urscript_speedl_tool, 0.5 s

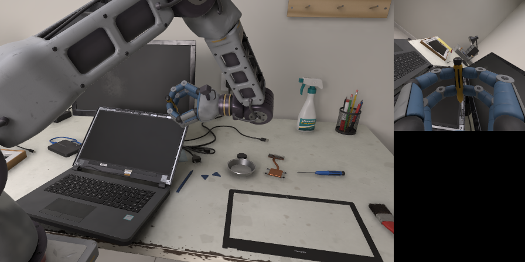R -78 262 776, -97 7 25, 13 -70 70, 9, tips 18 -13 128, 18 12 129, -18 12 129, -18 -11 129. Base. Camera 499, 0 41 91, 100 -1 0

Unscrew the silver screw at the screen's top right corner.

speedl(in_tool([-0.001, -0.011, -0.005, 1.17, 0.01, 0.01]), a=5)
rq_move(255)
set_thumb([0.000, 0.000, 0.000])
set_index([0.000, 0.000, 0.000])
set_middle([0.000, 0.000, 0.000])
set_ring([0.000, 0.000, 0.000])
set_base([0.000, 0.000, 0.000])
